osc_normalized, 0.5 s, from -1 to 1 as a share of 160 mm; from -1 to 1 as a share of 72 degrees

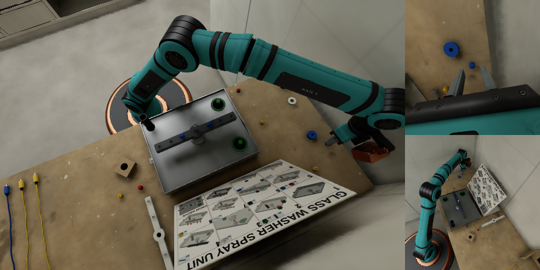R 637 701 47, 0 0 -100, -11 99 0, 36. Camera 725 220 712, -36 6 -93, 29 95 -6

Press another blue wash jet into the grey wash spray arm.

[0.001, 0.000, -0.170, 0.000, 0.000, 0.000, 0.35]
